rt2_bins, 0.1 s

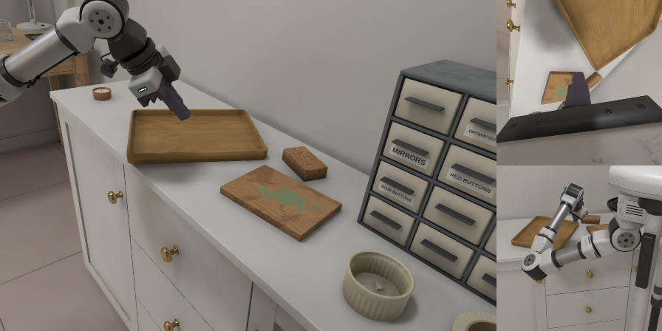R 590 -311 141, 24 -52 -82, 94 -9 32, 0. Camera -108 -373 427, 86 -10 -49, -6 -99 9

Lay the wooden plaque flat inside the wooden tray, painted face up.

0 125 110 124 134 123 125 255
